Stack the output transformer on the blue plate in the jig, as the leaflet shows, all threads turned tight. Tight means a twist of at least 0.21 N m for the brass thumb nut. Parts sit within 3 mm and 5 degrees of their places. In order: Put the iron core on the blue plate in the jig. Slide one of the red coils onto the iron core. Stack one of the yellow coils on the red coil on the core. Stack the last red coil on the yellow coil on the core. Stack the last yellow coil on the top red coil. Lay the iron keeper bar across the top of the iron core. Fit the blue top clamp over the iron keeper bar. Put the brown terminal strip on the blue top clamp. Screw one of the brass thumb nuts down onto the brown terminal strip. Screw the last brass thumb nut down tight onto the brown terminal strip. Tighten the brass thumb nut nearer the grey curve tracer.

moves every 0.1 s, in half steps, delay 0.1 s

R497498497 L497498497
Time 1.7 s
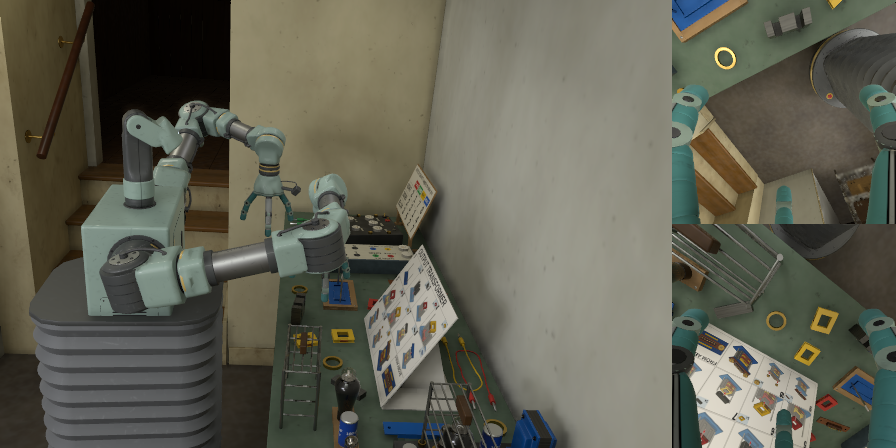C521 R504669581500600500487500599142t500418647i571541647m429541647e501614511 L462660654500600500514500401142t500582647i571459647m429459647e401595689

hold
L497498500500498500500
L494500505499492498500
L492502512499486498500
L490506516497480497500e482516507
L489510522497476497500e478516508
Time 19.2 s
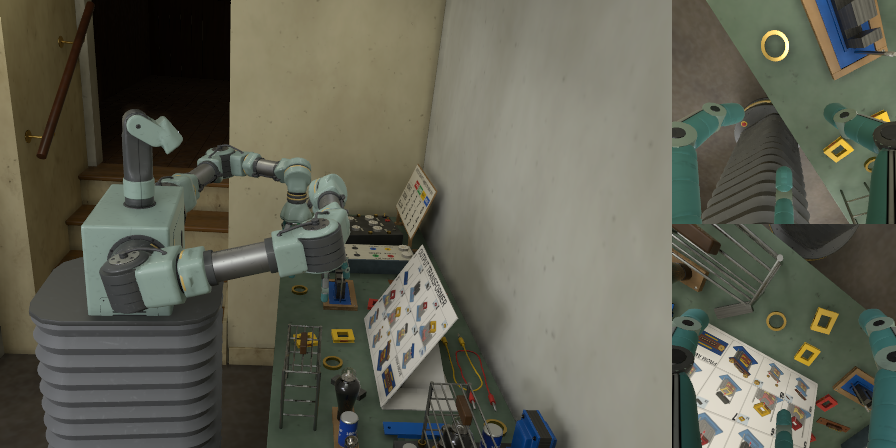C521 R504669581500600500487500599142t500418647i571541647m429541647e501614511 L482683665501600500600499507083t500549647i543475646m457475647e418629696

hold
hold
hold
B499501498
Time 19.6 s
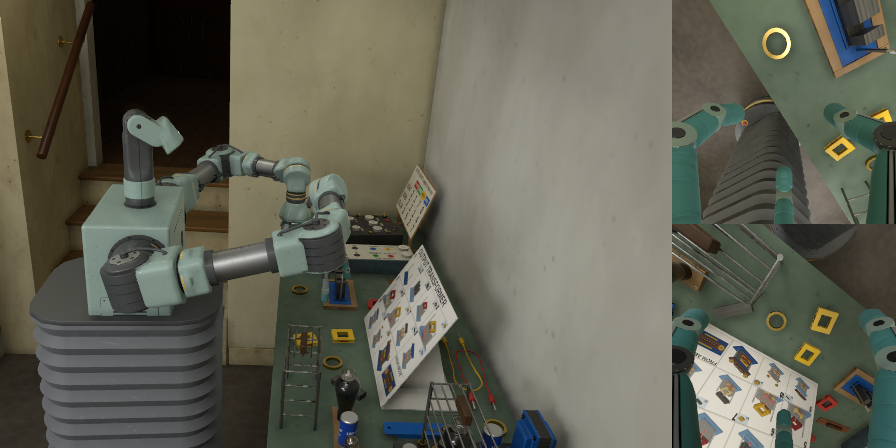C521 R504669581500600500487500599142t500418647i571541647m429541647e501614511 L482683665500600500600500507083t500549647i543475646m457475647e418629696

B498506493
B496512485
B493520477
B491526469
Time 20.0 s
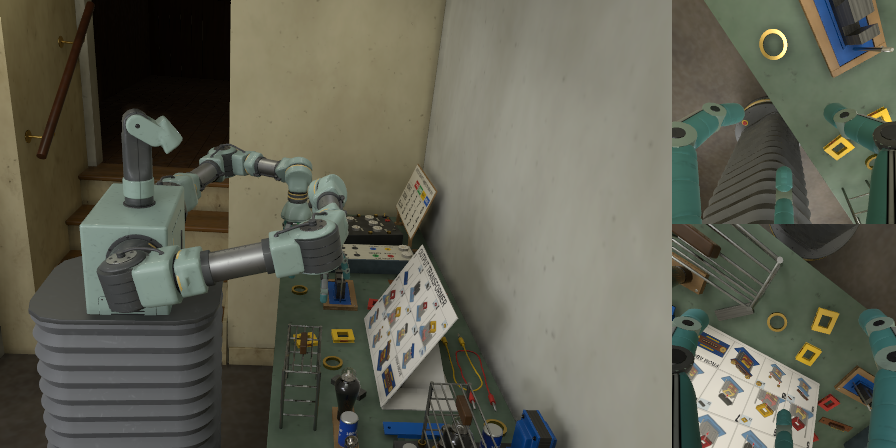C521 R504669580500600500489500599142t500418647i571541647m429541647e499613511 L483683665500600500600500504083t500549647i543475646m457475647e420629698

B489533461
B487539453
B485545446
B484550440
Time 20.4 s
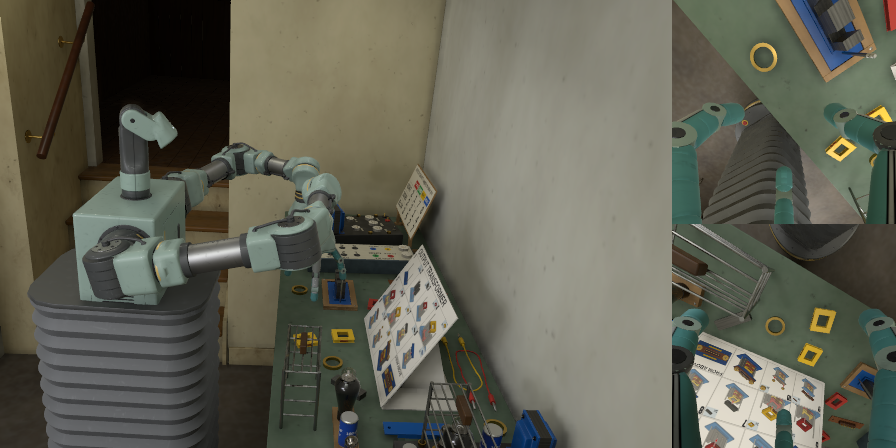C521 R499669582500600500503500600142t500418647i571541647m429541647e484613513 L490683668500600500600500491083t500549647i543475646m457475647e433629709

B483555435
B482559431
B481562427
B481565423
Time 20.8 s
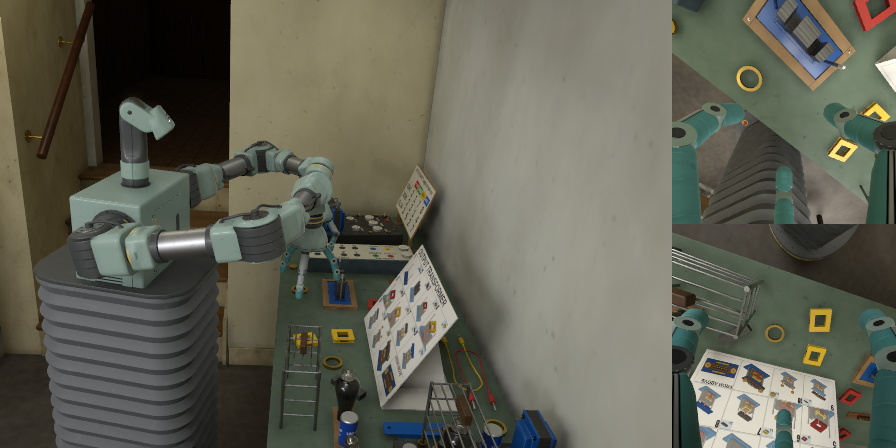C521 R494669583500600500519500598142t500418647i571541647m429541647e471613517 L500683670500600500597500475083t500549647i543475646m457475647e447629718

B480567420
B480569419
B479569419
B480569419
